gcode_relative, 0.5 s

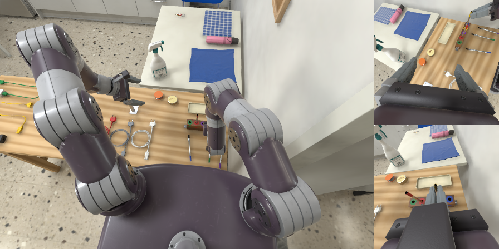R 475 -63 152, 86 7 -50, 8 -100 0, 7. L 493 277 288, 42 -54 -73, -91 -30 -30, 94. Camera 6 9 983, 45 5 -89, 11 -99 0

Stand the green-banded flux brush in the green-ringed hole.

T1 G91 G1 X0.1 Y-0.3 Z-3.0 A0.0 B0.0 C0.0 S21.6
